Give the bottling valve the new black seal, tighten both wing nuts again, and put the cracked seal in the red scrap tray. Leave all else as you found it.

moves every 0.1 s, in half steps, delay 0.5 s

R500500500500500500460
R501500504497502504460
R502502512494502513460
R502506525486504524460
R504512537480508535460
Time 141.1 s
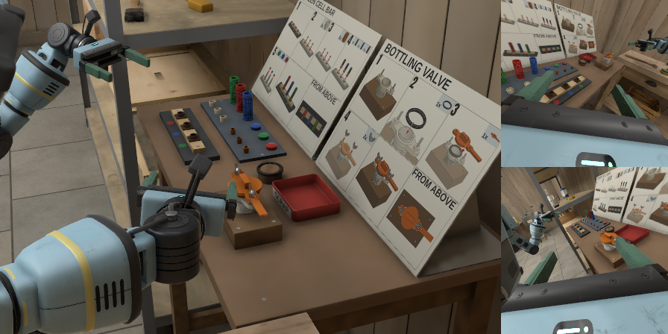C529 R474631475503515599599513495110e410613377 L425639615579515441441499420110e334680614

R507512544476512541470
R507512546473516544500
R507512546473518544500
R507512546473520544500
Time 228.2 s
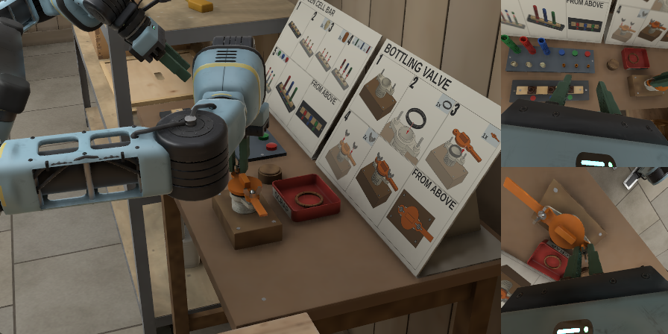C529 R489654524500600500403500526013e477606448 L462630583567574508511500401048e372601634

hold
hold
R500500500500518500500
R500500500500540500500
R500500500500562500500
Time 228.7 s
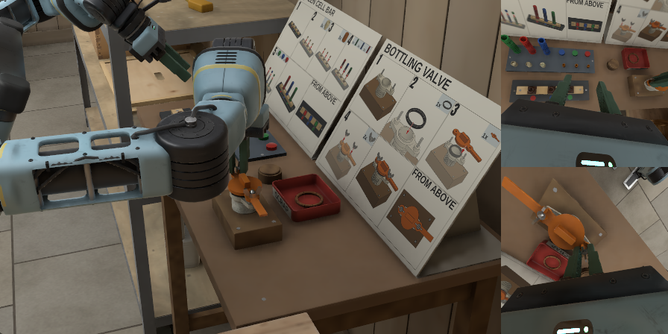C529 R489654524500600500403500526013e477606448 L462630583567574508511500401048e372601634

R500502500500576498500
R500502500500582498500
R500502500500580498500
R500502500500568500500
R500502500500550500500
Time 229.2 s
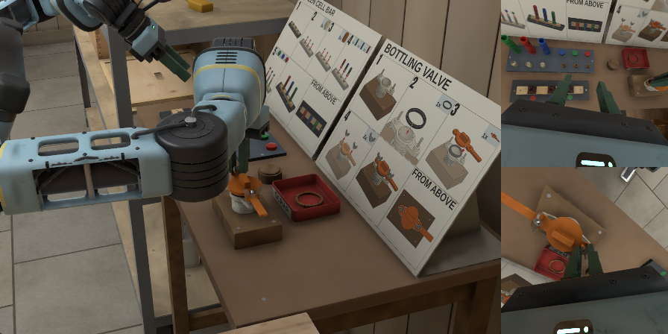C529 R489654524500600500408500540013e477607448 L462630583567574508511500401048e372601634

R500498500500528500500
R500494500
hold
hold
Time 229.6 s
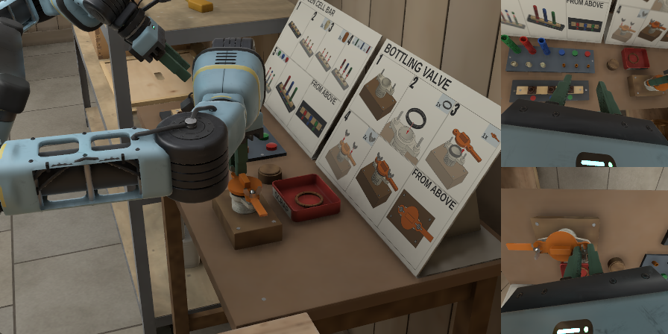C529 R489654524500600500451500587013e477607448 L462630583567574508511500401048e372601634

R500500500
hold
hold
hold
R500500500500500500515
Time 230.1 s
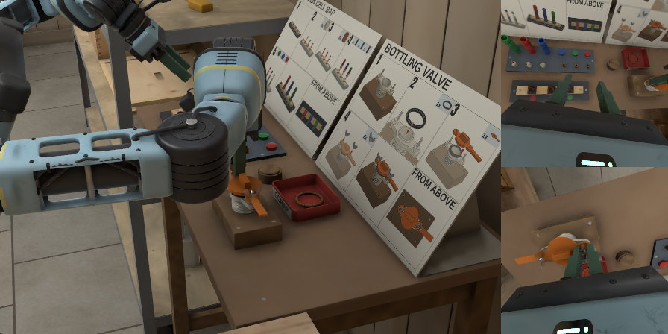C529 R489654524500600500468500595013e477607448 L462630583567574508511500401048e372601634

R500500500500500500508
R500498500
R500486502500500500497
R497470503500500500509
R494472515
R491484529
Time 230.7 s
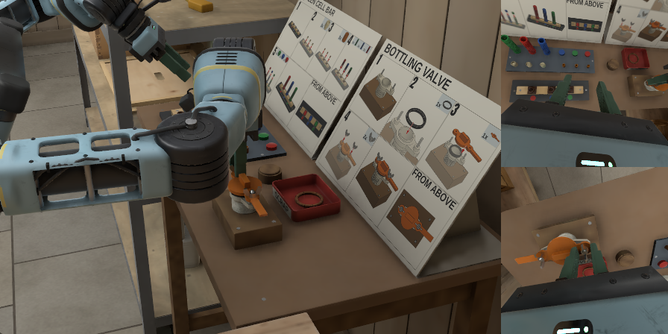C529 R489654524500600500468500595028e477607448 L462630583567574508511500401048e372601634

R489496537
R487502536
R493510523
R498518508
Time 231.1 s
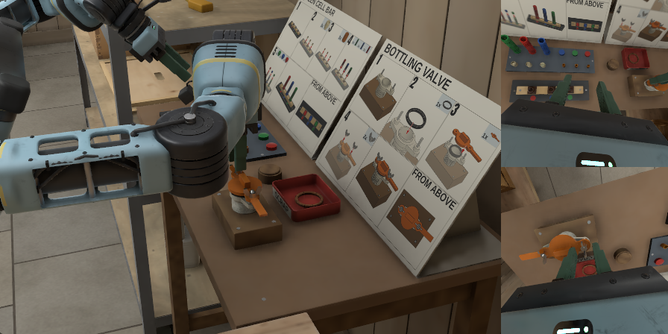C529 R488650525500600500468500595030e477605449 L462630583567574508511500401048e372601634

R509514504
R521506507
R530500497
R533500481
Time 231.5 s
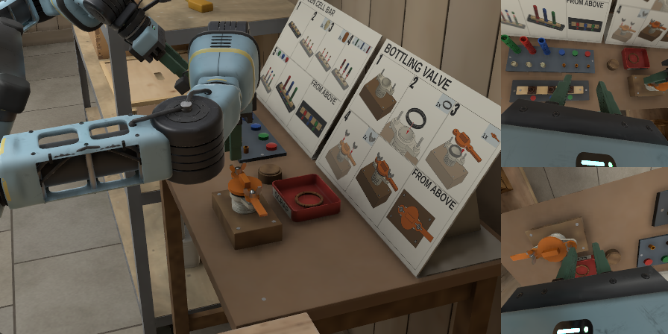C529 R486649532499600500468500595030e476604456 L462630583567574508511500401048e372601634

R520500468
R501502461
R476502462
R453502473
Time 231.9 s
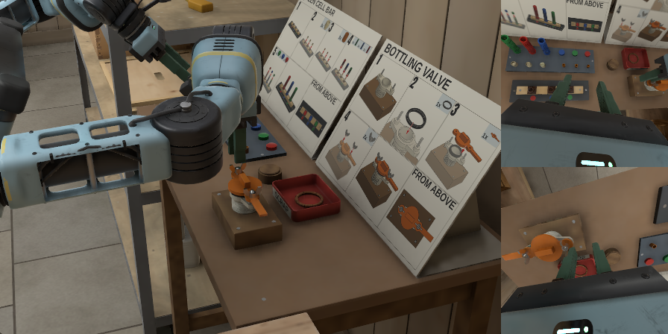C529 R489652533499600500468500595030e475605458 L462630583567574508511500401048e372601634

R448502494
R457500517
R478500532500500500500
R499500539
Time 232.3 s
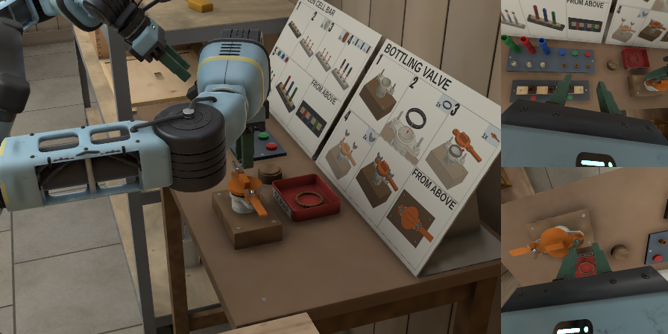C529 R491652527500600500468500595030e476605453 L462630583567574508511500401048e372601634

R524500537
R545500527
R550500506
R543500483
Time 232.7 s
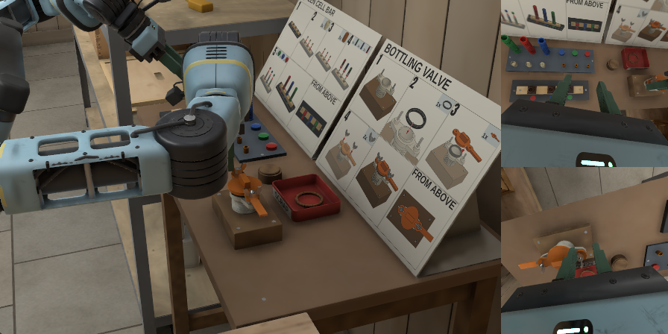C529 R482652527500600500468500595031e477606450 L462630583567574508511500401048e372601634

R522500466
R501500459
R478502462
R455502473
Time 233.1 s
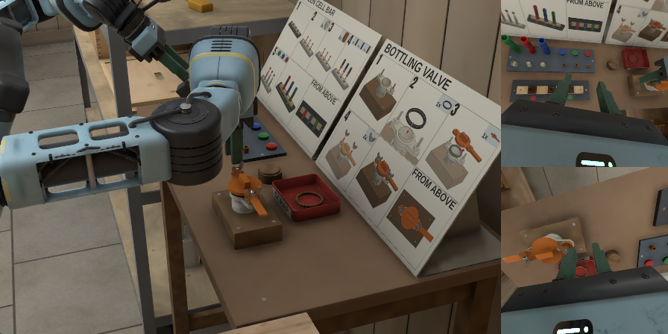C529 R488652533500600500468500595030e475606457 L462630583567574508511500401048e372601634

R448502494
R456500514
R478500532
R499500541
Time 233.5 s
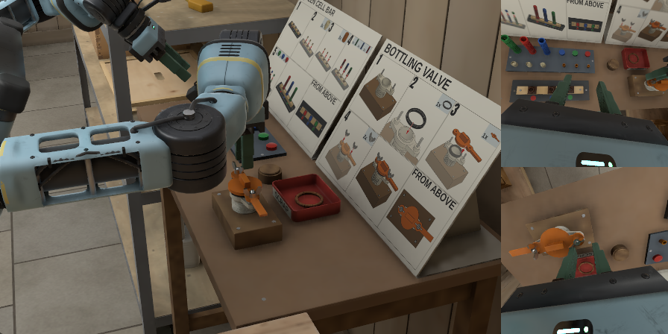C529 R492652528500600500468500595029e476606453 L462630583567574508511500401048e372601634

R524500538
R545500527
R550500506
R543500483
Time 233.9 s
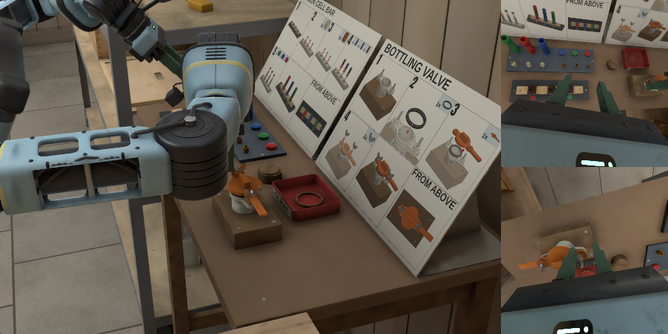C529 R482652527501600500468500595030e477606449 L462630583567574508511500401048e372601634

R522500468
R501500459
R478502462
R455502471
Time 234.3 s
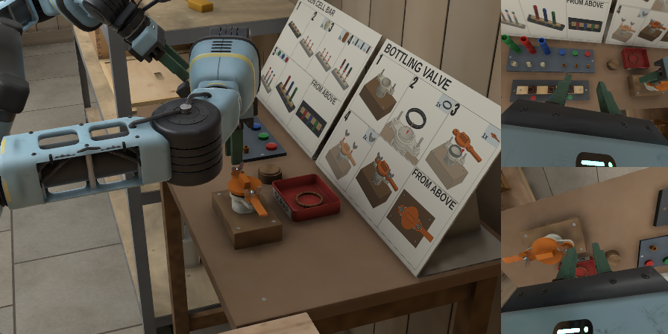C529 R488652533500600500468500595030e475606457 L462630583567574508511500401048e372601634

R448502492
R456500514
R478500532
R499500541
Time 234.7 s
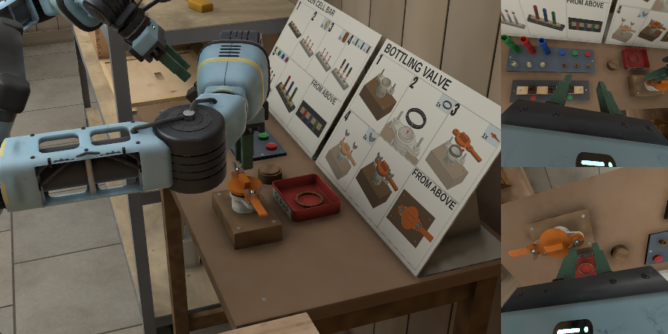C529 R491652528500600501468499595029e476606453 L462630583567574508511500401048e372601634

R524500538
R545500527
R552500506
R542500485
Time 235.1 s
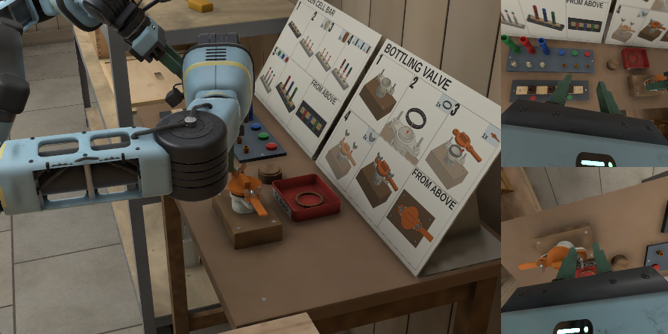C529 R482652527500600500468500595030e477607449 L462630583567574508511500401048e372601634

R522502468
R501502459
R488502464
R476500478500500500494
